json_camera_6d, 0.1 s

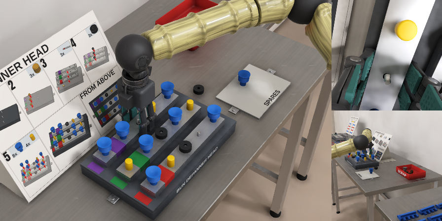R -72 33 1336, 0 71 70, 80 42 -43, 44. Base. Camera 1871, 0 -71 -70
{"arm": {"position": [-0.072, 0.033, 1.336], "rotation": [0.599, -0.565, 0.568, 0.801, 0.419, -0.427], "gripper": 0.044}, "base": [0.000, 0.000, 0.000]}

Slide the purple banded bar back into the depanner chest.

{"arm": {"position": [-0.072, 0.032, 1.337], "rotation": [0.599, -0.565, 0.567, 0.801, 0.420, -0.427], "gripper": 0.054}, "base": [0.000, 0.000, 0.000]}
